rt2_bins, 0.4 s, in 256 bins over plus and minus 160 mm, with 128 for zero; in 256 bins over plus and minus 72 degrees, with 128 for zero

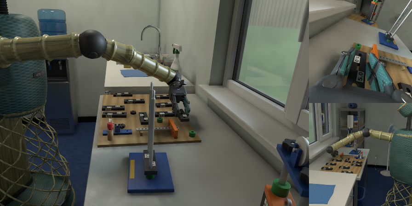R 946 53 80, 37 -81 -45, -91 -42 -1, 40. Base. Camera 1065 -972 494, -23 91 -35, 97 26 4

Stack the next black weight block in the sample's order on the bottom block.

0 108 84 170 128 128 126 191 128 128 128
